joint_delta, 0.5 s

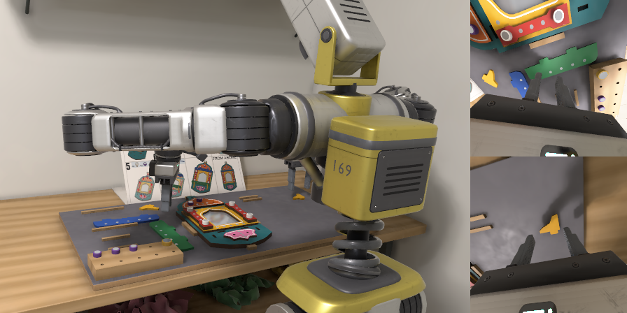R joints 95 47 -116 81 -83 68 32, 504 -298 61, 0 0 -100, 0 -100 0, 58. L joints 78 53 -88 111 81 -85 118, 411 213 93, 0 0 -100, -87 50 0, 28. Torso joints 432. Base. Camera -610 630 509, 83 -50 -25, -50 -86 7

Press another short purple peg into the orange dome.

R500499500499500500500500 L453797501685487548394500 B500500500
